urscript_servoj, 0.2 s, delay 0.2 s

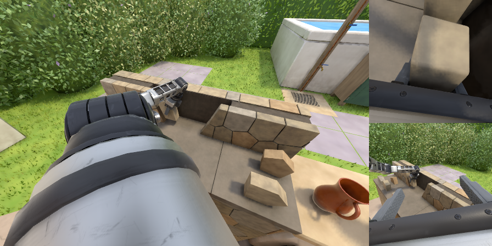R joints 46 36 -6 116 -66 72 -43, 392 -101 1305, 9 99 -7, 94 -7 33, 110. L joints -2 61 10 71 37 -95 -72, 271 674 878, -26 32 -91, 77 64 0, 52. Torso joints 481. Base. Head 63 43. Camera 78 75 1359, 33 65 -69, 89 -45 0
servoj([0.7965, 0.6296, -0.1076, 2.0257, -1.1438, 1.2514, -0.7427]) # right
rq_move(0) # right
servoj([-0.0345, 1.0648, 0.1729, 1.2360, 0.6407, -1.6515, -1.2577]) # left
rq_move(135) # left
set_torso([0.481])
set_base([0.000, 0.000, 0.0000])
set_head([1.0999, 0.7590])

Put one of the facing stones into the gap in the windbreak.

servoj([0.7914, 0.6316, -0.1022, 2.0270, -1.1402, 1.2527, -0.7454]) # right
servoj([-0.0242, 1.0323, 0.1397, 1.1696, 0.6155, -1.5781, -1.2687]) # left
rq_move(171) # left
set_base([0.000, 0.000, 0.0003])
